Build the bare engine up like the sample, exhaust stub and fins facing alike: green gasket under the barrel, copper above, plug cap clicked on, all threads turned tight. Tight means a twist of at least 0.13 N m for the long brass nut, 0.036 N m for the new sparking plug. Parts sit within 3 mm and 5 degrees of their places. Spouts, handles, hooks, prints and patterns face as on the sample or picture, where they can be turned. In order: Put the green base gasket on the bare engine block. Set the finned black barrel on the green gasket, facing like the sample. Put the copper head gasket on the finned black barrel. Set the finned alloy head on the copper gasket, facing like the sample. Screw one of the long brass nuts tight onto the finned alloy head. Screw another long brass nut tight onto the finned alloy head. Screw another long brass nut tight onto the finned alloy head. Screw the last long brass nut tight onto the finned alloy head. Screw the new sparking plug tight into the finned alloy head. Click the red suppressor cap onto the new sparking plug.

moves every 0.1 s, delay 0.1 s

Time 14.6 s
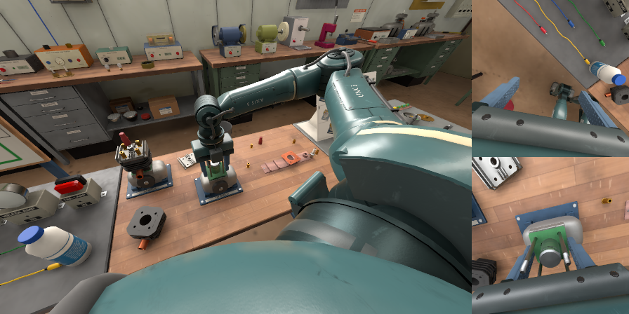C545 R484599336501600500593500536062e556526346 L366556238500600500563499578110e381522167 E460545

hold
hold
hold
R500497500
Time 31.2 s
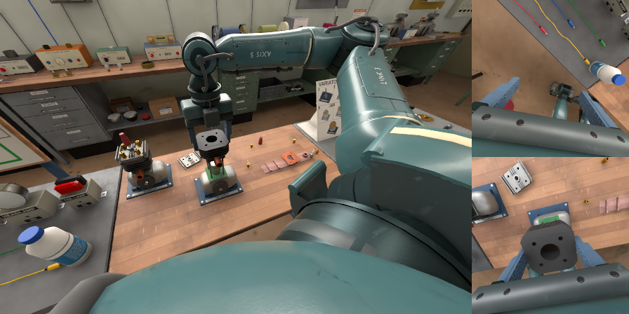C545 R484570337501600499594500535081e558514343 L366557238500600500563500578110e381522167 E460545

R500499499
R500501499
R500502500
R500503500
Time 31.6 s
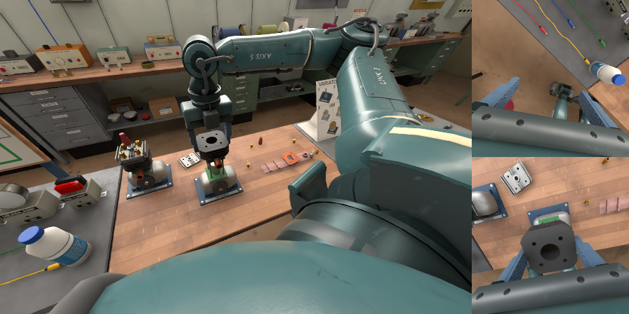C545 R484571337501600500594499535081e558514344 L366557238500600500563500578110e381522167 E460545

R500502500
hold
R500497499
hold
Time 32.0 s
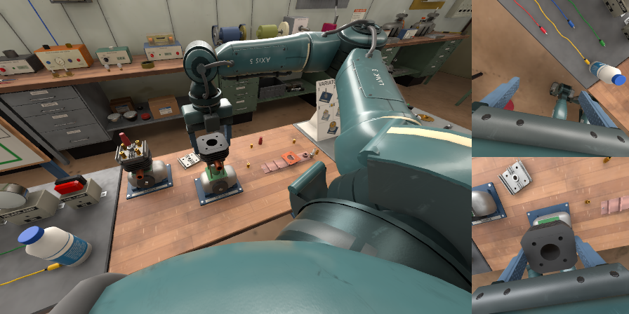C545 R484573337501600500594499535081e558515344 L366557238500600500563500578110e381522167 E460545

hold
R500503500
R500510500
R500519500
R500524500
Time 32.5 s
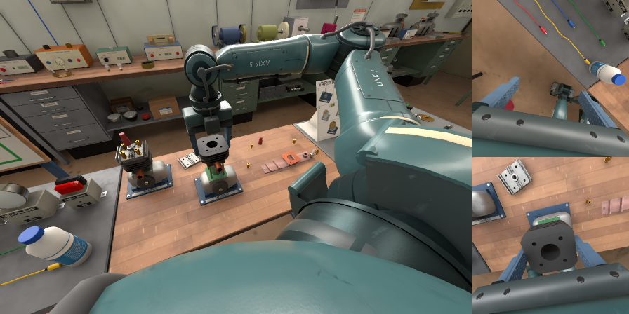C545 R484575337501600500594499535081e558516344 L366557238500600500563500578110e381522167 E460545

R500526500e498508502
R500524500e497507502
R500517500e497504501
R500509500
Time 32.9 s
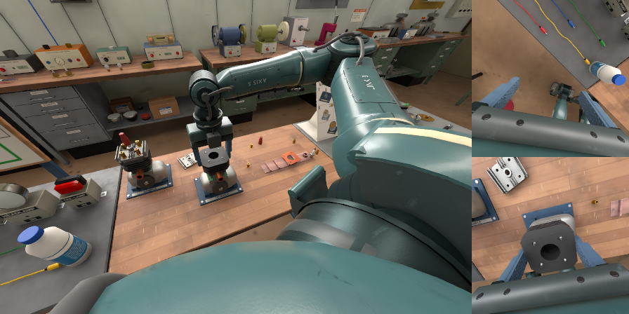C545 R484587337501600500594499535081e557520345 L366557238500600500563500578110e381522167 E460545

R500502500
hold
hold
hold
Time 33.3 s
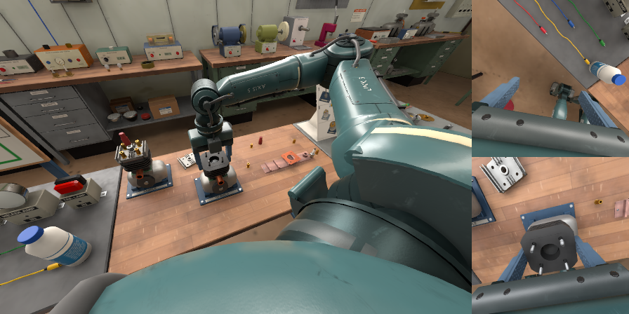C545 R484590337501600500594499535081e556520345 L366556238500600500563499578110e381522167 E460545

R500500500500500500512
hold
hold
hold
R500498499
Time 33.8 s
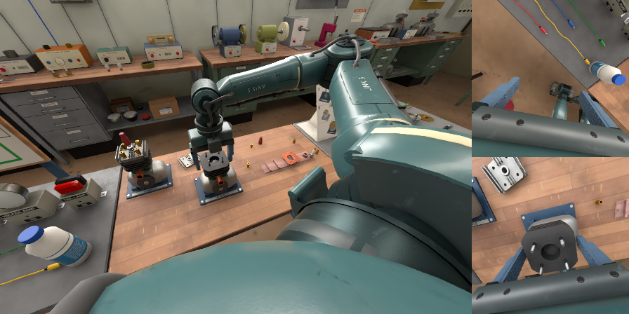C545 R484590337500600500594500535093e556520345 L366556238500600500563499578110e381522167 E460545

R500492499
R500482499500502500500
R501471500500505500500
R503460501500511500497
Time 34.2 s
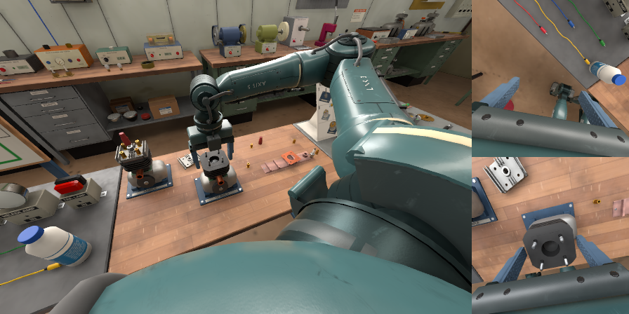C545 R484586337501600500594499534093e557519345 L366556238500600500563499578110e381522167 E460545

R506453502500517500500
R516463506500522500500
R531486513500524500500e533500490
R543508519500524500496
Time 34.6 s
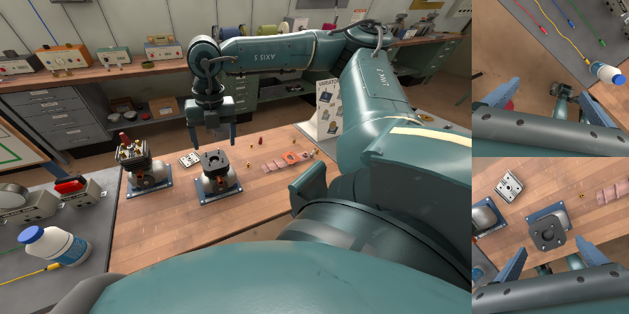C545 R487569338500600500599500513090e561514343 L366556238500600500563499578110e381522167 E460545

R546519520500521500500
R546522519500520500500
R545522520500519500500
R545522520500519500497
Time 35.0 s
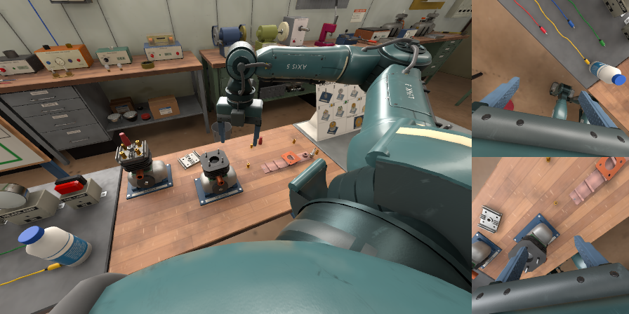C545 R505575346500600500598500480086e579522336 L366557238500600500563499578110e381522167 E460545

R546522520500519499500
R545521520500519499500
R545522520500519500500
R545522520501519500500
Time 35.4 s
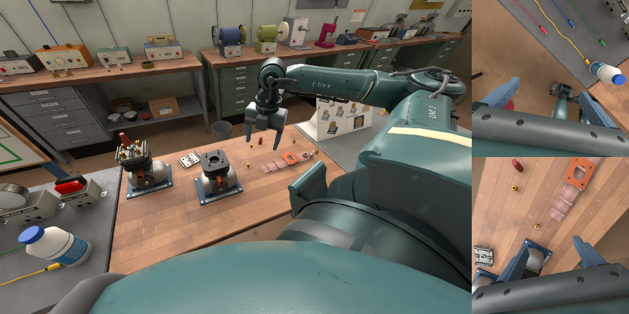C545 R524585354500600500589500454083e594532327 L366557238500600500563499578110e381522167 E460545

R546522520501520500500
R545521520500519500496e517516476
R545521519500519500500e514515479
R542521518500518500497
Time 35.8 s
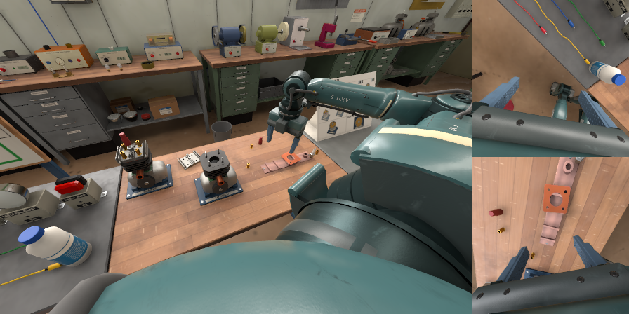C545 R543594362500600500573500431081e603538316 L366557238500600500563499578110e381522167 E460545

R538521516500517500500
R526519512501514500500
R512516506501509500500
R503511502500505499500
